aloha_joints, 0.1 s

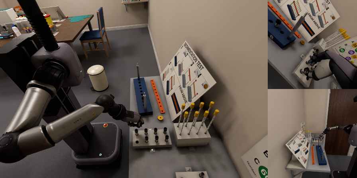R joints 147 98 27 130 -122 -61 43, 426 -274 894, 0 1 -100, 100 1 0, 20, tips 13 23 105, 20 56 105, 6 56 105, -8 34 55. Torso joints 737. Base. Camera 470 -620 1437, -6 74 -67, 100 -1 -9
[2.574, 1.708, 0.473, 2.277, -2.137, -1.065, 0.742, 0.25, 0.013, 0.023, 0.105, 0.020, 0.056, 0.105, 0.006, 0.056, 0.105, -0.008, 0.034, 0.055, 0.737, 0.000, 0.000, 0.000]

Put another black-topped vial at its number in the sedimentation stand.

[2.531, 1.710, 0.419, 2.221, -2.198, -0.971, 0.733, 0.25, 0.012, 0.024, 0.105, 0.020, 0.056, 0.105, 0.006, 0.056, 0.105, -0.008, 0.034, 0.055, 0.737, 0.000, 0.000, 0.000]
